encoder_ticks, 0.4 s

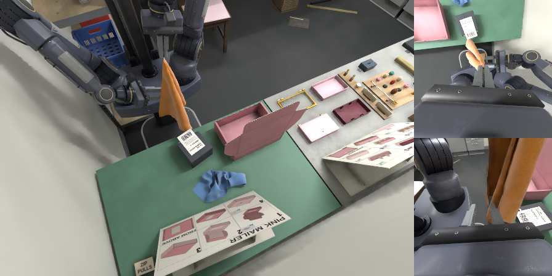R joints -14 6 -5 142 60 49 -132, 246 -4 1046, -7 86 -50, 100 7 -1, 32. L joints -40 2 9 85 -9 95 38, 298 45 1279, 9 -22 -97, -17 -96 20, 2. Torso joints 530. Base. Camera 859 -40 1754, -42 16 -89, 41 91 -3
1894,2121,1992,3661,2731,2601,543,32,1597,2073,2152,3015,1943,3124,2481,2,530,0,0,2048

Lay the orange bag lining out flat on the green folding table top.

1867,2139,2019,3652,2770,2570,552,32,1597,2073,2152,3015,1943,3125,2481,4,530,0,0,2048
